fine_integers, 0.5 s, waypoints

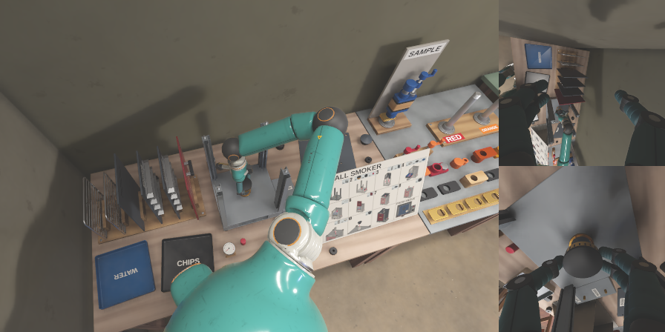R 336 -376 117, -11 -8 -99, 57 -82 0, 48, tips 0 -33 145, 12 32 146, -12 33 147. L 495 124 700, 38 -17 -91, 83 -37 42, 99, tips 0 59 146, 12 -57 146, -12 -57 146. Base. Camera -19 -18 1109, 34 -37 -86, -73 -68 1
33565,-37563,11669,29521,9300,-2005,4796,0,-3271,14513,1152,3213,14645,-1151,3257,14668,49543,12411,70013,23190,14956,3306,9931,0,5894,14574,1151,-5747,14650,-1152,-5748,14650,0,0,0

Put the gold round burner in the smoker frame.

33423,-37472,9179,29521,9305,-2021,3275,0,-2051,14216,1151,2212,14443,-1151,2260,14469,49544,12420,70011,23190,14956,3306,9987,0,5925,14570,1152,-5783,14645,-1151,-5783,14645,-7,-10,0
